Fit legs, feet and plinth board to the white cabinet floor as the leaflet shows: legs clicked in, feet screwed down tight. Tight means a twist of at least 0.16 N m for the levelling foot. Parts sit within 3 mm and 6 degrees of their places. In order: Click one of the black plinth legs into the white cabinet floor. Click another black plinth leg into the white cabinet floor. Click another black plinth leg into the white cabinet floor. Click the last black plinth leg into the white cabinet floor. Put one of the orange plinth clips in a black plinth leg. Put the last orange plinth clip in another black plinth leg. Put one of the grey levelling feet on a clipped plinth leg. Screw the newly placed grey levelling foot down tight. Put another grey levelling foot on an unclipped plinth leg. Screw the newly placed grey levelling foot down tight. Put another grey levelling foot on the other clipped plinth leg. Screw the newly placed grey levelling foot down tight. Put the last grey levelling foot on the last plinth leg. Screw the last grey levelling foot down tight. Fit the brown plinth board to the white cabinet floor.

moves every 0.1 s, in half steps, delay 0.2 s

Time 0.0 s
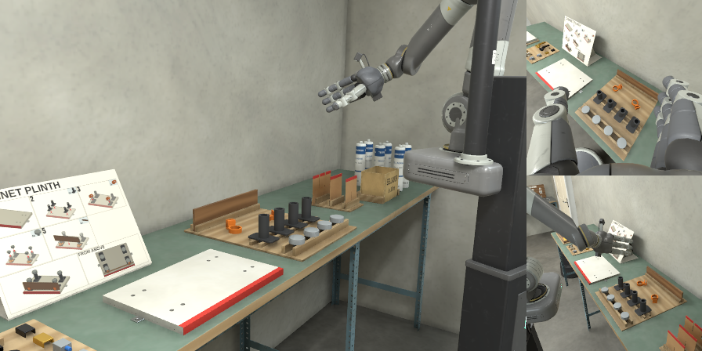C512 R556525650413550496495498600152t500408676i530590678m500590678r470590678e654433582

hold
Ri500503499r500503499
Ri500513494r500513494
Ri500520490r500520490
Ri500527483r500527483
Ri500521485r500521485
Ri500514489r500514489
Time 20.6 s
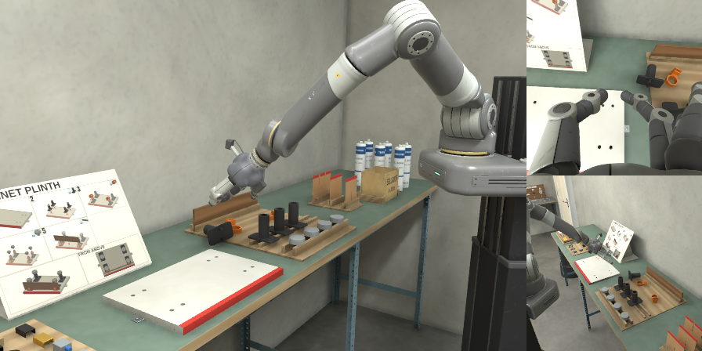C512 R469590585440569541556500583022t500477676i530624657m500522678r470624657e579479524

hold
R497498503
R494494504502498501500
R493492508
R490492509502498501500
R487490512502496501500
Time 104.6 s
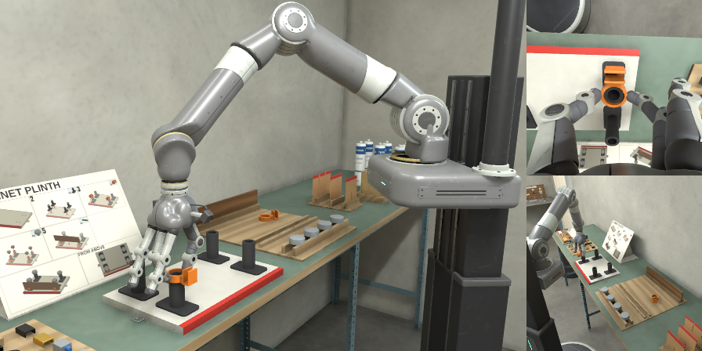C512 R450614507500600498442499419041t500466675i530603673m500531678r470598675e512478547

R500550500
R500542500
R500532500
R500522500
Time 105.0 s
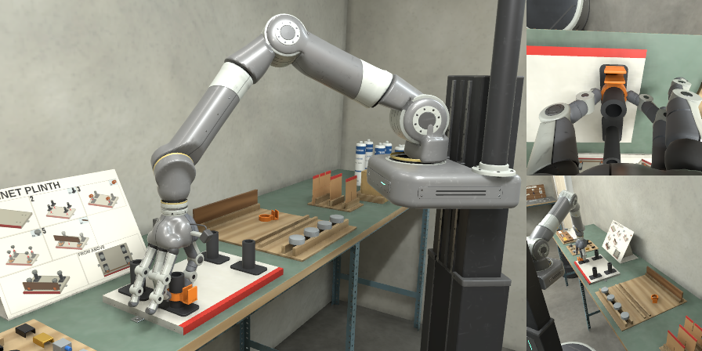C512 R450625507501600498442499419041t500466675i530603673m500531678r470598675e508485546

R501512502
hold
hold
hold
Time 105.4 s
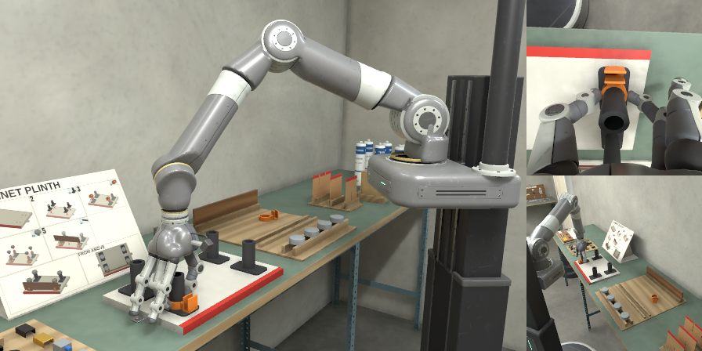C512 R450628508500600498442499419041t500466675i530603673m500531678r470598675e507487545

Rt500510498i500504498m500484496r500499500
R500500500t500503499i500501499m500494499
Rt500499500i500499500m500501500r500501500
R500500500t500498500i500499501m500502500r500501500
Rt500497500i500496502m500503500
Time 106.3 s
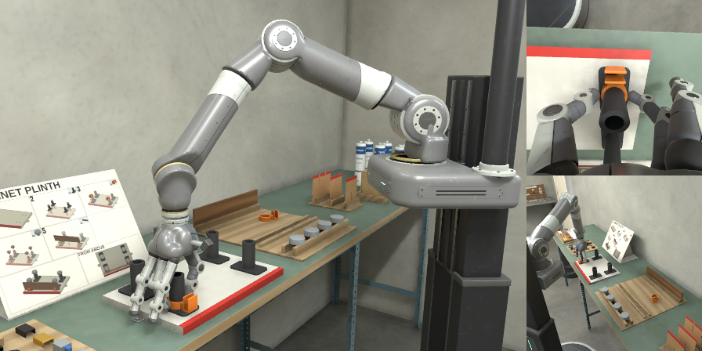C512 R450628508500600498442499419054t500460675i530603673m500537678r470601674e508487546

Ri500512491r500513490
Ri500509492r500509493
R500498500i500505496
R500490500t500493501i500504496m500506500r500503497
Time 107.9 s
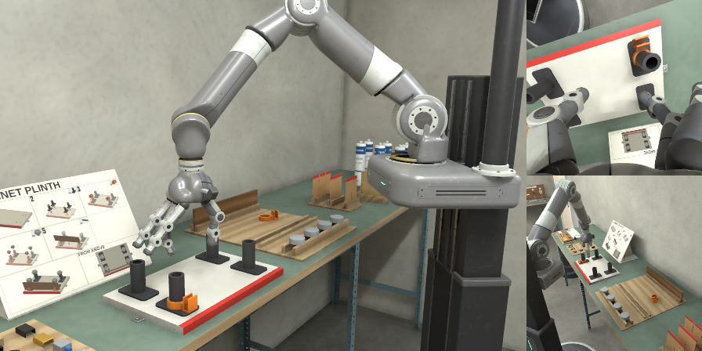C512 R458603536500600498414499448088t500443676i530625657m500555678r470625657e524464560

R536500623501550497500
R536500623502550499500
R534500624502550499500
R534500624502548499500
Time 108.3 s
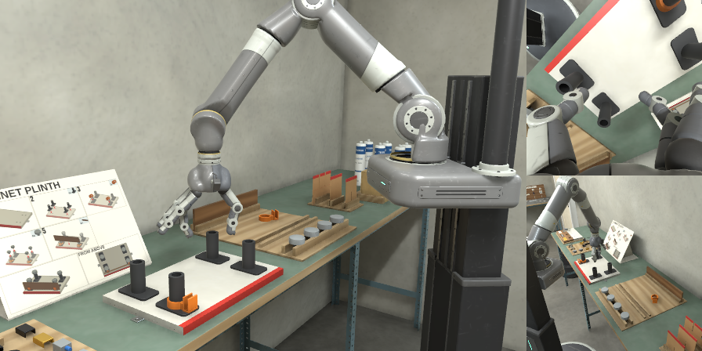C512 R466603564500600499401500485088t500443676i530625657m500555678r470625657e530459570

R534500624500548500500
R536500623500550500500
R536500623502550499500
R534500624502550499500
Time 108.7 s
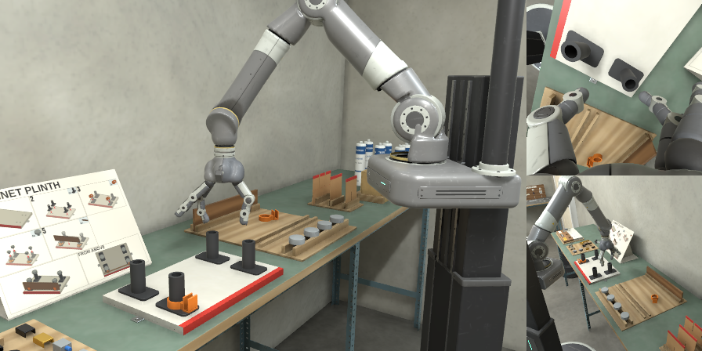C512 R474604592500600498403500524088t500443676i530625657m500555678r470625657e535458580

R533500623502550499500
R534500624502550499500
R536500623500548500500
R534500622500548500500
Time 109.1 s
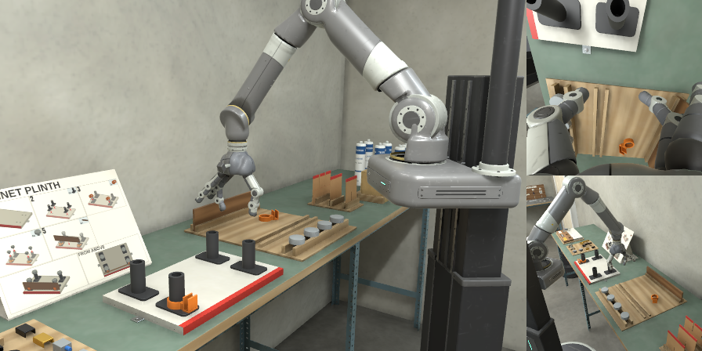C512 R481604620500600499419500559088t500443676i530625657m500555678r470625657e538460589

R536500623502550499500e511522548
R536500623502550499500
R536500623501550502500
R536500623501550502500
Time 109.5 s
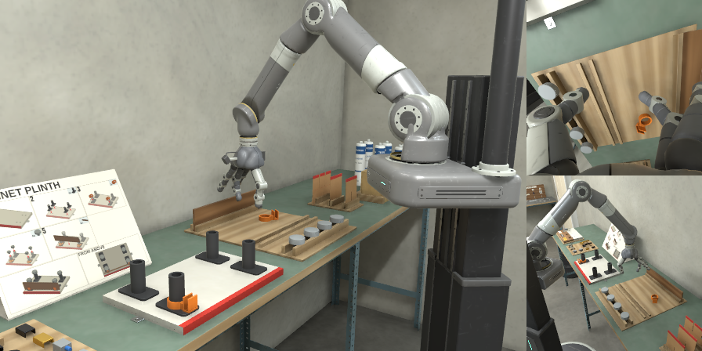C512 R489604647500600499448501585088t500443676i530625657m500555678r470625657e541465600

R534500624502548499500
R532502621502548499500
R533506616503546501500
R528522595503538501500
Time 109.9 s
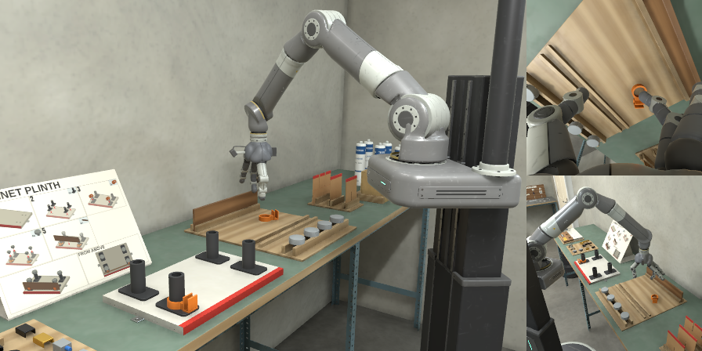C512 R497604675500600499484501599088t500443676i530625657m500555678r470625657e541474611

R519542567503526501500
R509548538503514501500
R502538513501506502500
R501520502
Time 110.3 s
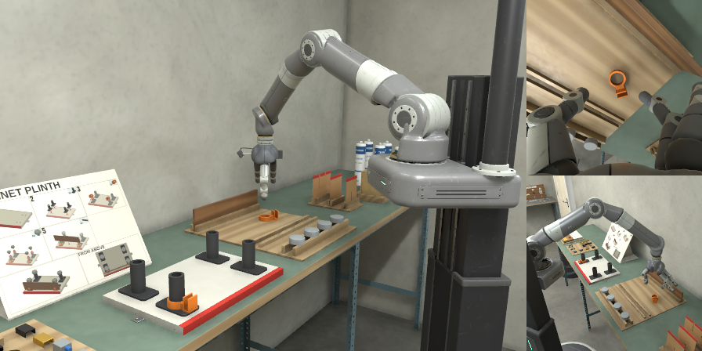C512 R502611691500600499506501600088t500443676i530625657m500555678r470625657e541486620

R502508499
hold
hold
hold
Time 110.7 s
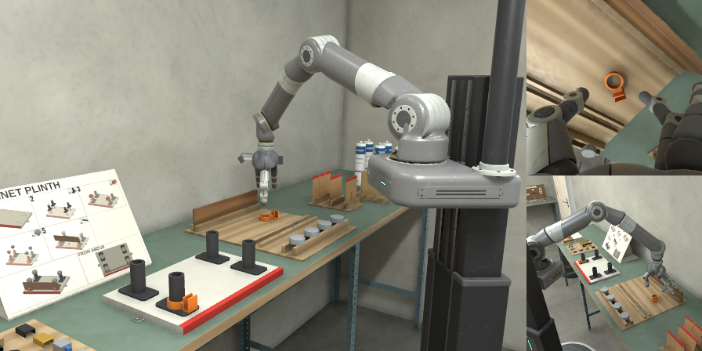C512 R502614691500600500506500600088t500443676i530625657m500555678r470625657e541488621

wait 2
R500510500t500505500m500494500
R502522499502502499500t500511500m500488500
R502540499502504499500m500488500
R500552500500504500500t500511500m500488500
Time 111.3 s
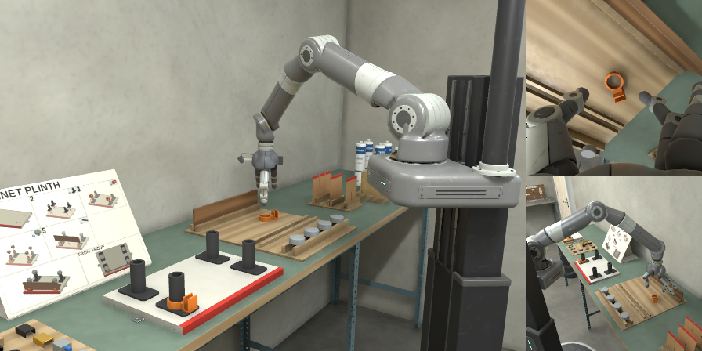C512 R502616691500600500507500600083t500445676i530625657m500552678r470625657e540489621

R503556501t500512499m500488500
R501552502t500512500m500488500
R500540500t500512500m500494500
R499526498t500505500m500495500
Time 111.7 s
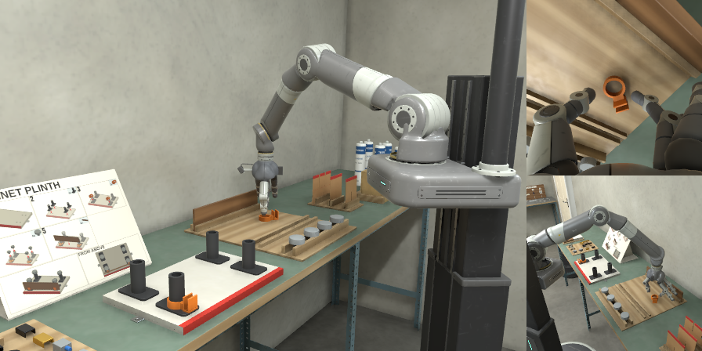C512 R502627691500600500509500600055t500459676i530625657m500537678r470625657e538497624

R500512500t500506500m500496500
Rt500504499i500498502m500491498r500498502
Rt500509497i500493506m500484495r500493506
Rt500513496i500493506m500478493r500493506
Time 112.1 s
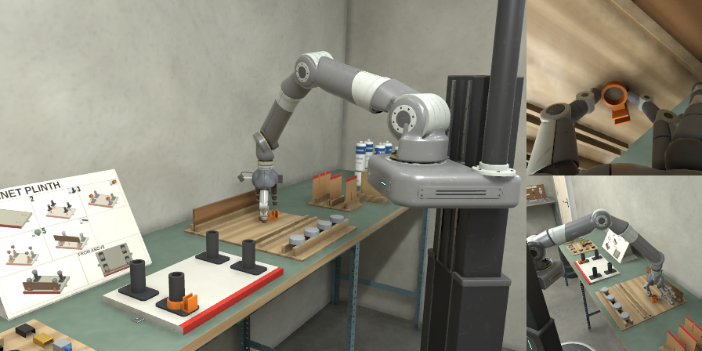C512 R502632691500600500509500600043t500466676i530625657m500532679r470624657e538499624

Ri500492506r500492506
Rt500514496i500492506m500478493r500492506
Ri500492506r500492506
Ri500492505r500492505
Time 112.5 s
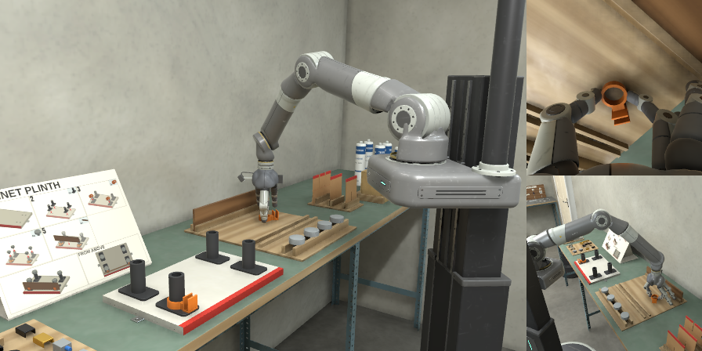C512 R502632691500600500509500600040t500467676i530616664m500530678r470616664e538499624

Ri500492505r500492505
Ri500492505r500492505
Ri500492505r500492505
Ri500492504r500493504
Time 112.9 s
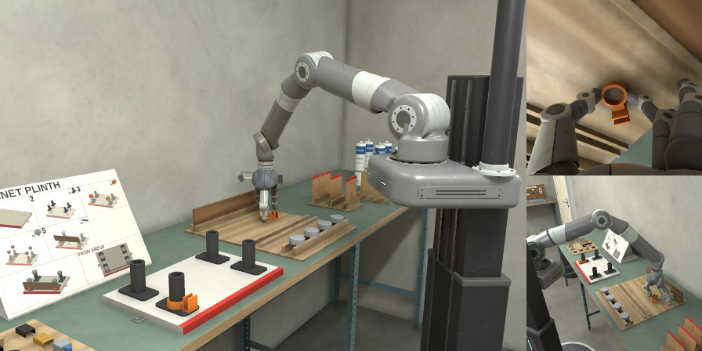C512 R502632691500600500509500600040t500467676i530607670m500530678r470606671e538499624

hold
hold
R502488499i500496501
R502472499
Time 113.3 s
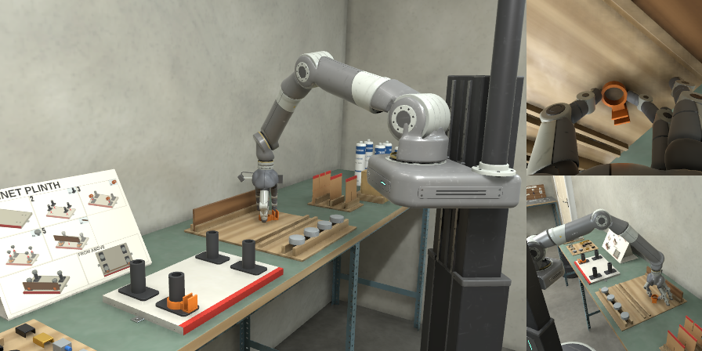C512 R502632691500600500509500600040t500467676i530598675m500530678r470599675e538499624

R500446500
R499428498
R499416498
R500414493499502498500
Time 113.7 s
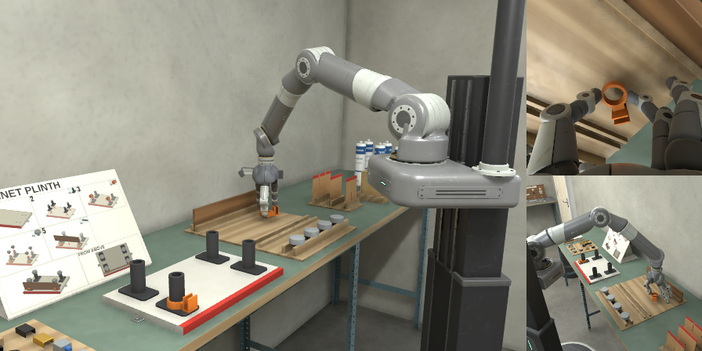C512 R502623691500600500509500600040t500467676i530594676m500530678r470599675e539492622

R498416475499506498500e513440469
R496426452499510498500
R492450421500516500500
R488474394500522500500
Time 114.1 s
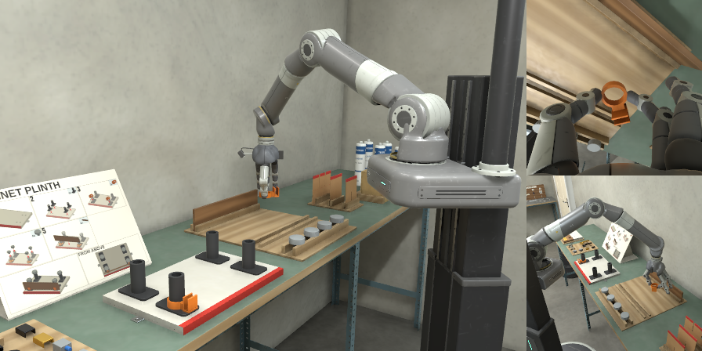C512 R502605687500600500512500599040t500467676i530594676m500530678r470599675e542478614

R488492380499526498500
R488498375499528498500
R488500375497528499500
R488500375497526499500
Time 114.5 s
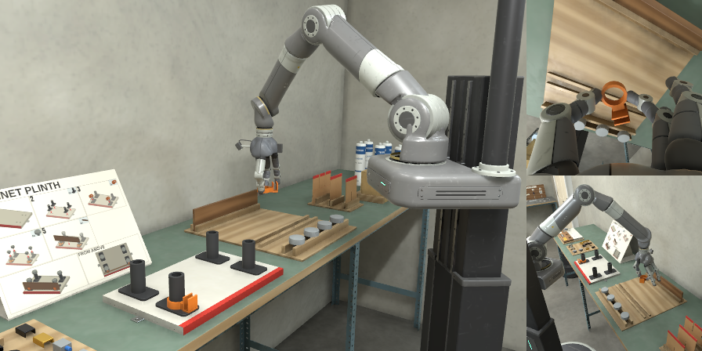C512 R499600664500600501529499596040t500467676i530594676m500530678r470599675e540464598

R488500375499526498500
R488500375499526498500
R489500374500526500500
R489500374500526500500
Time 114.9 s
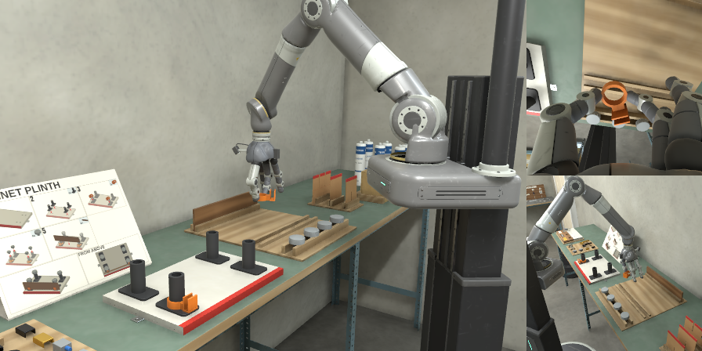C512 R497600636500600500549500587040t500467676i530594676m500530678r470599675e538456581

R488500375499526498500
R486500376499526498500e504482435
R488500375499528498500e507482435
R490500376498528501500e505486429
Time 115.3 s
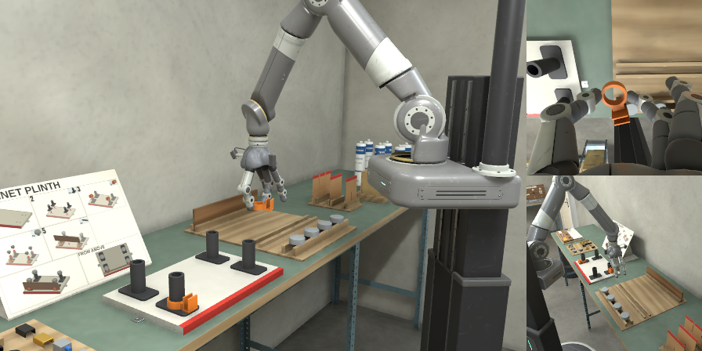C512 R494600608500600501566499575040t500467676i530594676m500530678r470599675e538451565

R489500377498526501500e507490428
R487502381500524500500e506496431
R490514400499522498500
R493524422497516499500
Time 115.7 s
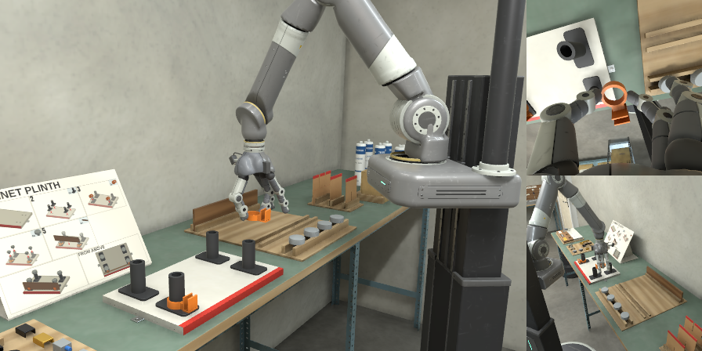C512 R492600580500600500580500560040t500467676i530594676m500530678r470599675e540449549

R495528457500508500500
R499526484500504500500
R501516497
hold
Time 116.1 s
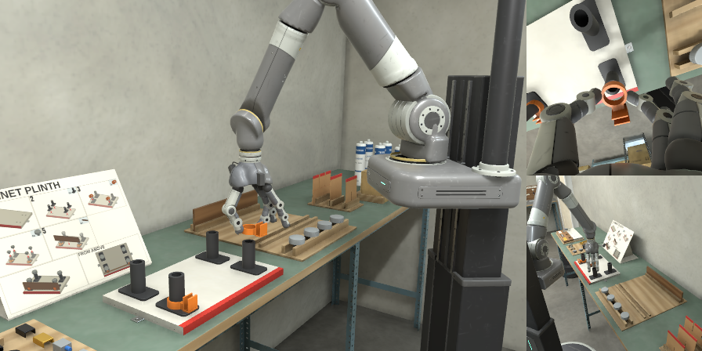C512 R490605566500600501586499551040t500467676i530594676m500530678r470598675e536452542

hold
hold
hold
hold
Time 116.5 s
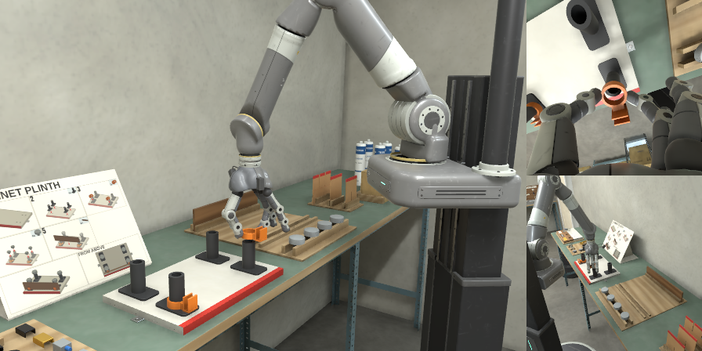C512 R490606566500600500586500551040t500467676i530594676m500530678r470598675e536452543

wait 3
R500502500500496500500
R497506499500492500500
R497510499500490500500
R497512499500492500500
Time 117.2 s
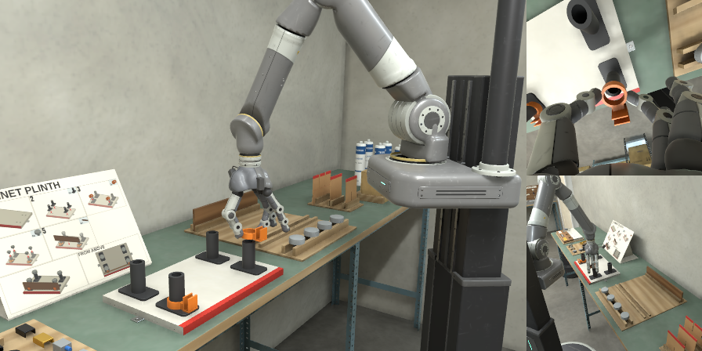C512 R490606566500600500585500553040t500467676i530594676m500530678r470598675e535453543

R500514500500494500500
R500514500
R500512500
R500510500
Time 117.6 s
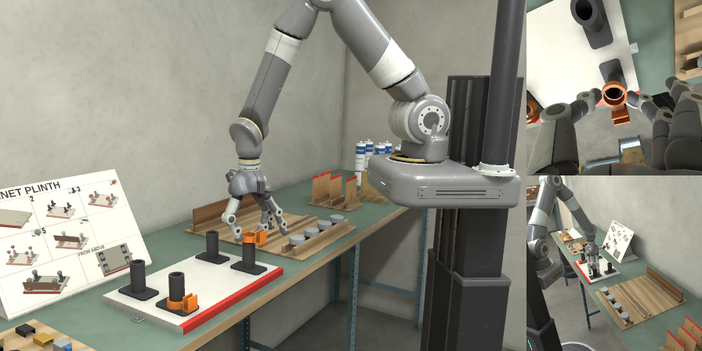C512 R490609566500600500582499557040t500467676i530594676m500530678r470598675e533454544

R500506500
hold
hold
R500514500
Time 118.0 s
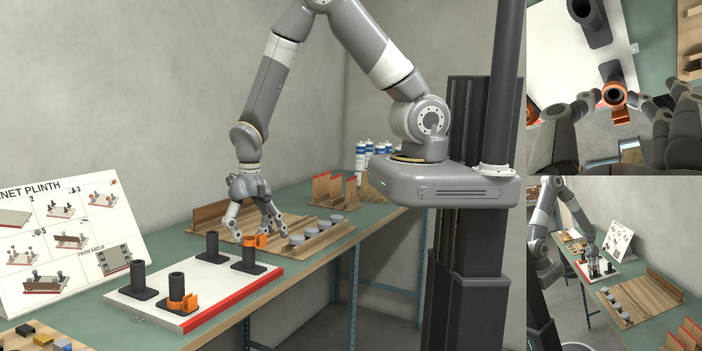C512 R490611566500600500582500557040t500467676i530594676m500530678r470598675e532455544

R500530500
R500544500
R501552502
R503550501
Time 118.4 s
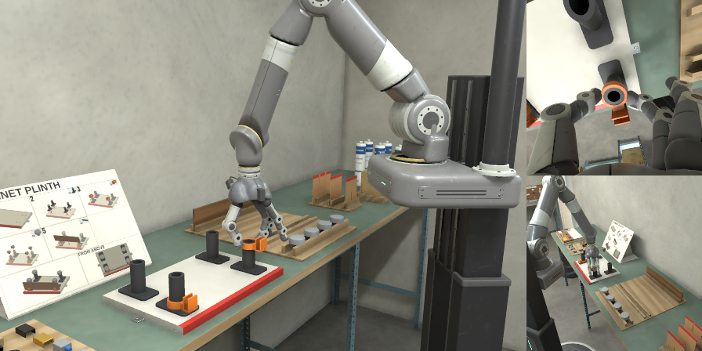C512 R490616566500600500582500557040t500467676i530594676m500530678r470598675e528459545

R500542500
R500532500
R500524500
R500512500
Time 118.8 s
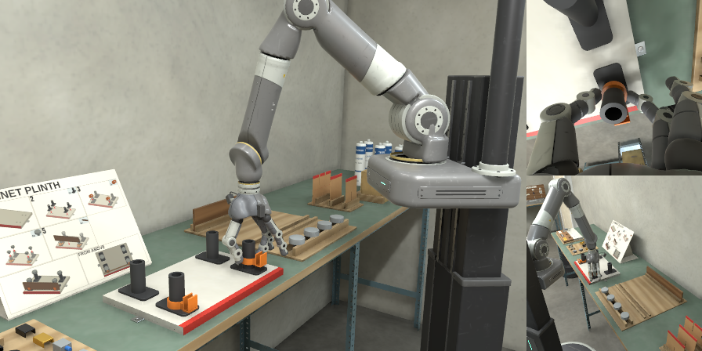C512 R490626566501600500582499557040t500467676i530594676m500530678r470598675e521466548

hold
hold
R500502500t500507498m500489497
R500500500t500501500m500499500
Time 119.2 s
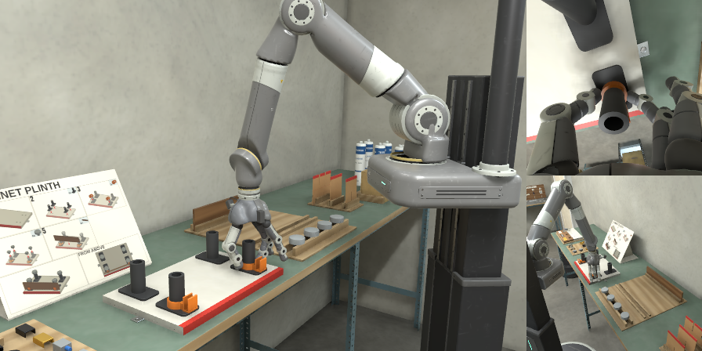C512 R490628566500600500582500557041t500467676i530594676m500530678r470598675e521467549

Rt500499500m500501500
Rt500497500m500502500
Rt500496500m500503500
Rt500492500i500509496m500508500r500507496
Rt500484500i500519490m500519500r500515491
Rt500487500i500518490m500515500r500516490
Ri500516490m500509500r500515490
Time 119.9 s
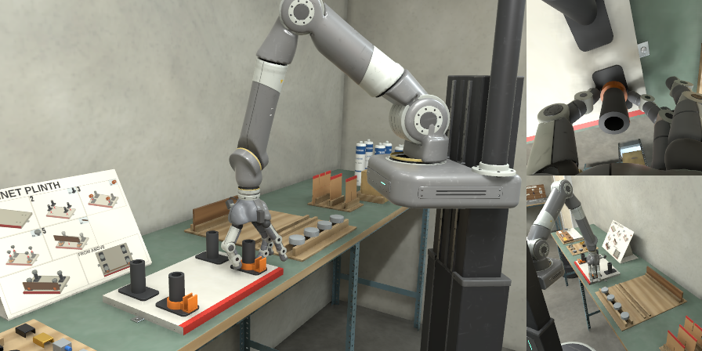C512 R490628566500600500582500557053t500461676i530599674m500537678r470602673e521467549

Rt500496500i500512491r500512491
Ri500510492r500509493
R500492500r500505495
R500480500i500504497
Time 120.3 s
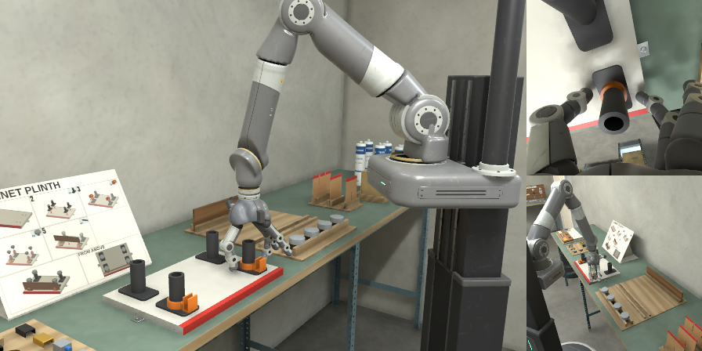C512 R490628566500600500582500557076t500450676i530619661m500549678r470621661e521467549

R500458500r500502498
R500434500
R502422499
R502420499
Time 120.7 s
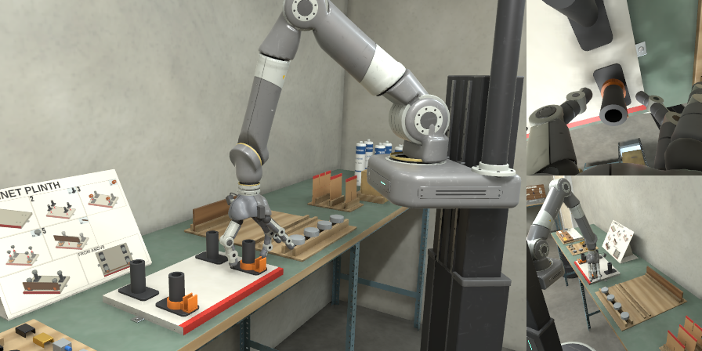C512 R490621566500600500582500557076t500449676i530625657m500549678r470624657e527460546

R500434500e549460493
R500454500499500498500e533474499
R501478502
R499492498
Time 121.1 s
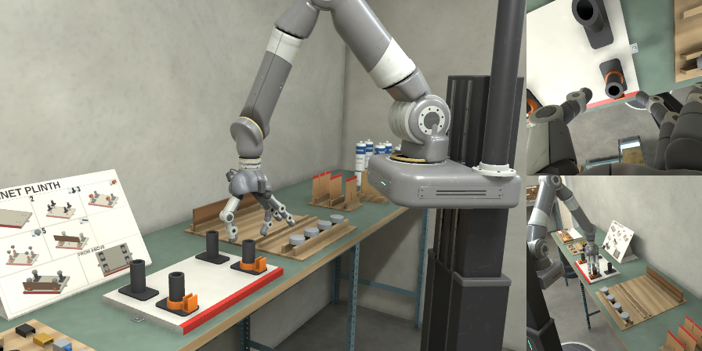C512 R490605566500600500582500557076t500449676i530625657m500549678r470625657e537451543

hold
R498500501
hold
hold
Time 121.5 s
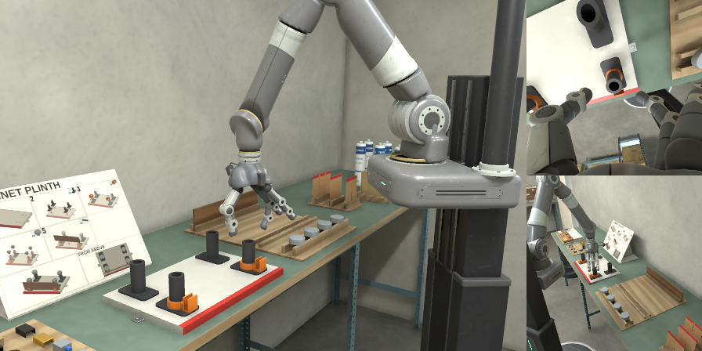C512 R490603565500600500582500557076t500449676i530625657m500549678r470625657e538451543

Rt500499500
Rt500492502i500495504m500507502r500494505
Rt500478504i500485511m500520503r500483512
Rt500470503i500474517m500533501r500473518
Rt500468499i500473516m500532499r500473516
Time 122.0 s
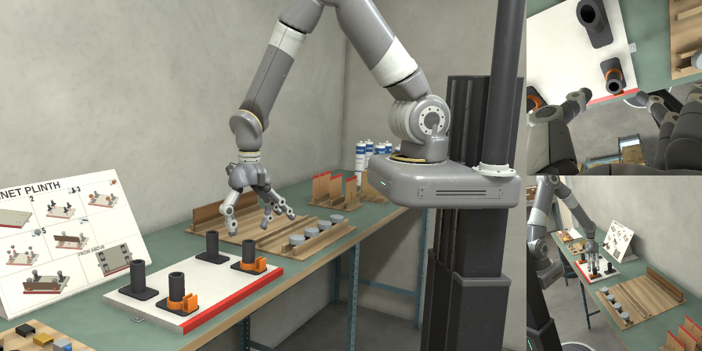C512 R490604566500600500582500557085t500445677i530621660m500553679r470621660e538451543

Rt500479497i500480510m500521497r500481510
Rt500487497m500510498
Rt500493498
Rt500496498
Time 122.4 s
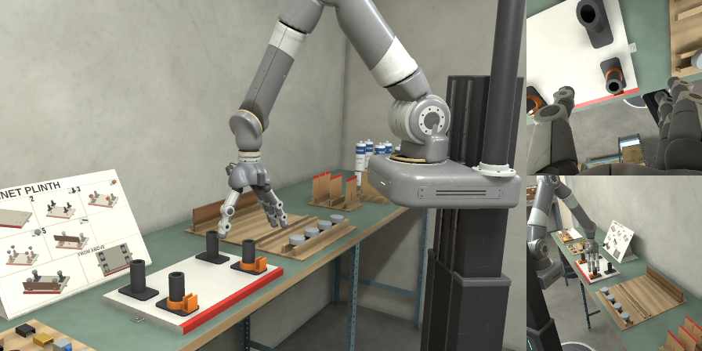C512 R490604566500600500582500557152t500412678i530592677m500588679r470592677e538451543

R501500502t500504499i500494500m500495500r500495500
R506500505500494500500t500512499i500487500m500488500r500488500
R511500512500484500500i500488500r500488500
R517500522500472500500t500509499i500489500m500490499r500489500
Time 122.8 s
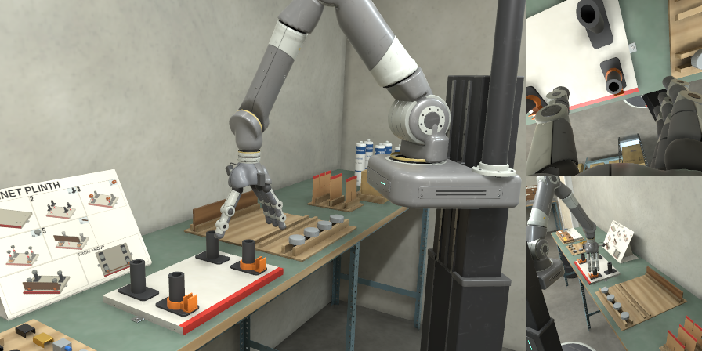C512 R490604566500600500582500558152t500411677i530586678m500587679r470587678e538451544

R527500532500460500500t500508500i500488500m500490500r500489500
R538500545500444500500t500507500i500488500m500489500r500489500
R547500555500432500500t500507500i500489500m500489500r500489500
R555500567500420500500t500507500i500488500m500489500r500489500
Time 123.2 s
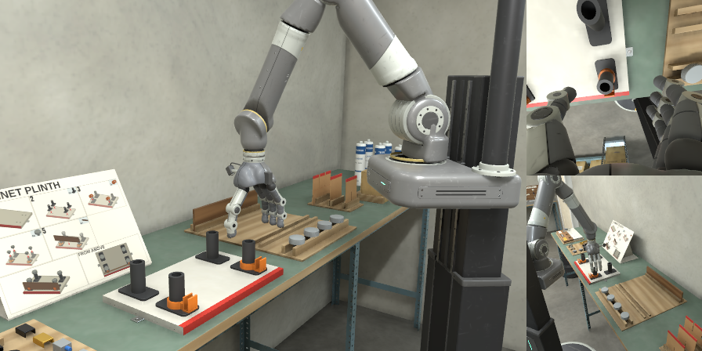C512 R495604572500600500564500577126t500423676i530570678m500572678r470571678e540449551

R558500572500412500500t500508500i500490500m500489500r500489500
R560500570500412500500t500508500i500495500m500496500r500496500
R559500569500414500500t500509500i500497500m500496500r500496500
R556502568499416498500t500510500m500496500r500497500
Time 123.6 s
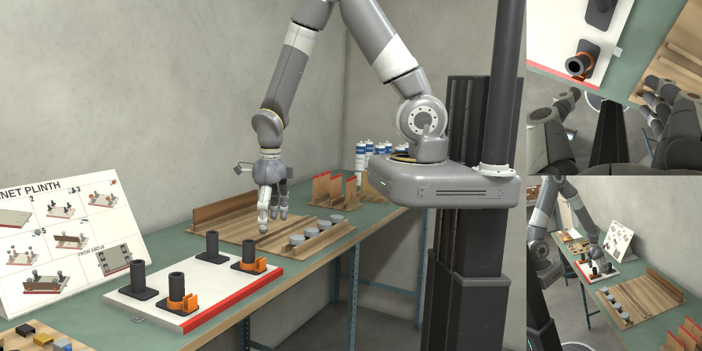C512 R507604586500600500506500600105t500431676i530557678m500559678r470558678e547446567

R555502567499416498500t500500499m500499500r500499500
R553508563500422500500t500499500m500499500
R548516557500430500500t500504500m500498500r500499500
R536532543500446500500t500506500
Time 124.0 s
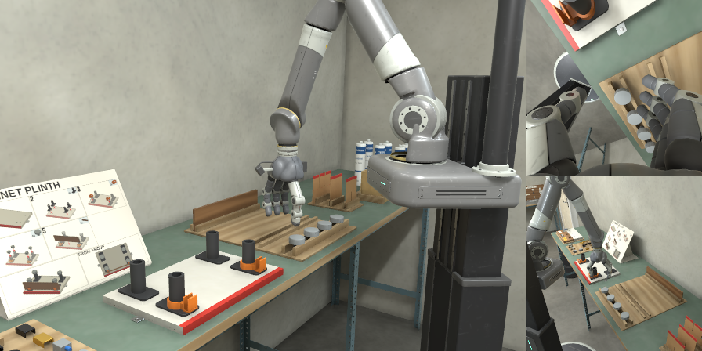C512 R520604601500600500444500583096t500438676i530555678m500556678r470556678e555445581

R522548529502464499500t500507500i500497500m500498500r500497500
R512548514502482499500t500501500i500499500r500499500
R503534505t500502500i500499500m500498500r500499500
R501518502t500499500i500501500m500500499
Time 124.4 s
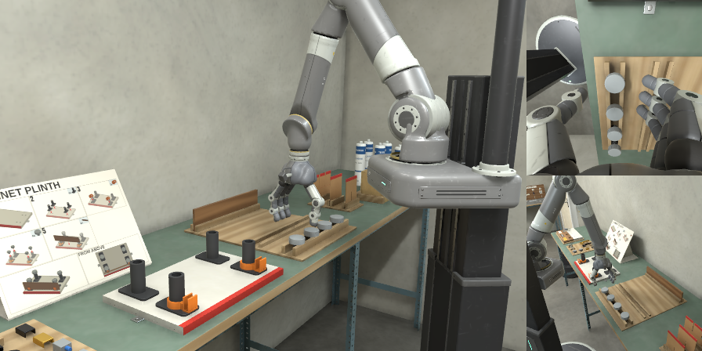C512 R527613610500600500418500557089t500442676i530554678m500555678r470554678e553451592

R502506499500500500500t500503500i500499500m500499500r500498500
Rt500501500i500501500m500501500r500500499
Rr500501500
Rr500501500
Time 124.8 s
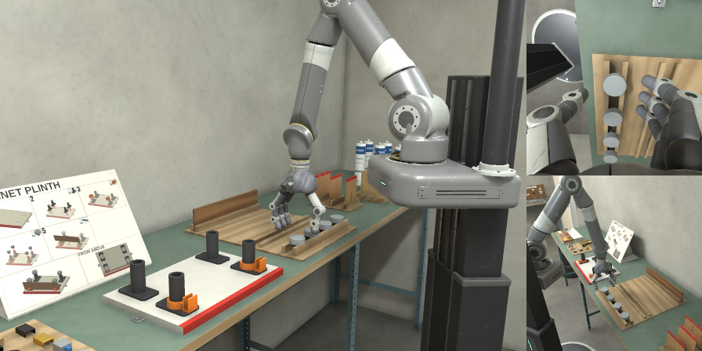C512 R527616610500600500417500556087t500443676i530554678m500554678r470553678e552453593

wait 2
R497508499t500505500i500494500m500494500r500494500
R496520501t500511500i500488500m500488500r500488500
R496532501t500511500i500488500m500488500r500488500
R497536499t500511500i500488500m500488500r500488500
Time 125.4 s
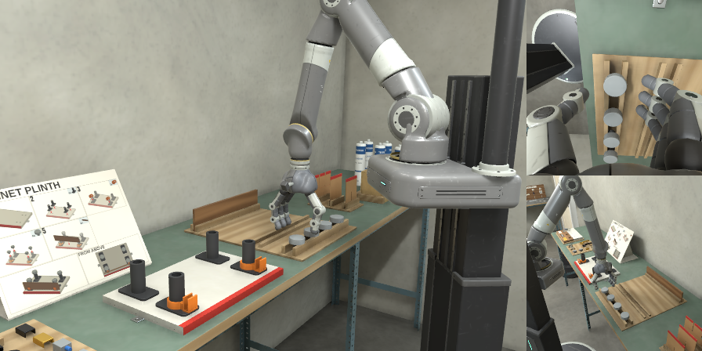C512 R527617610500600500418500557083t500445676i530551678m500552678r470551678e550454594

R499532498t500512500i500488500m500488500r500488500
R500522500t500512500i500488500m500488500r500488500
R500510500t500512500i500495500m500495500r500495500
Rt500506500i500495500m500495500r500495500
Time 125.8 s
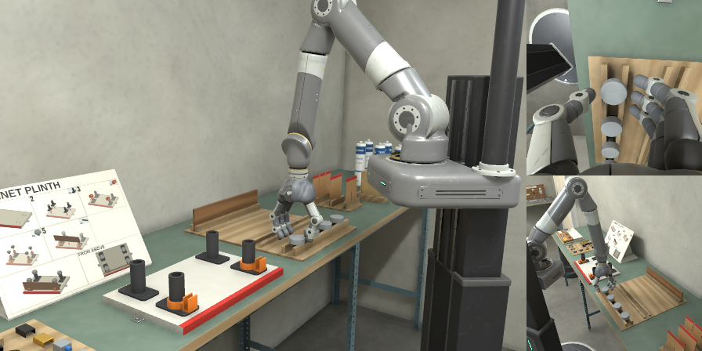C512 R526625610500600500418500557054t500459676i530536678m500536678r470536678e545460597

Rt500503499i500499500m500498500r500499500
Rt500507498i500496499m500493499r500496499
R500502500t500512496i500494498m500491497r500494498
Rt500513496i500494498m500490497r500494498
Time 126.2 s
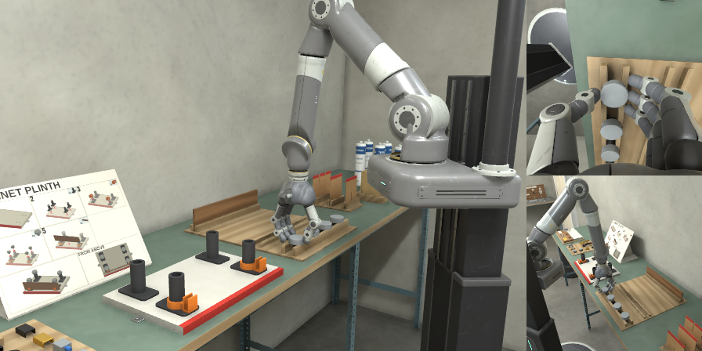C512 R526625610500600500418500557046t500465676i530531678m500534679r470531678e544460597

Rt500514496i500494499m500488497r500494499
Rt500512497m500486498
Rm500485497
Rt500512497i500498500m500484497r500498500
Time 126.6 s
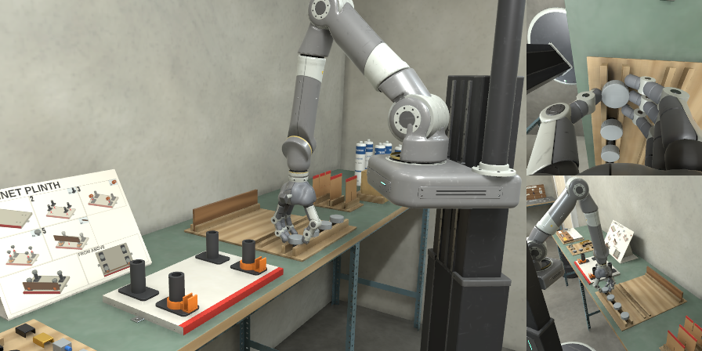C512 R526625610500600500418500557043t500468675i530524676m500535678r470524676e544460597

hold
Rt500510498
Rt500509498i500501500m500487498r500501500
Rt500508499m500488498
R500498500t500506499i500503501m500489498r500503501
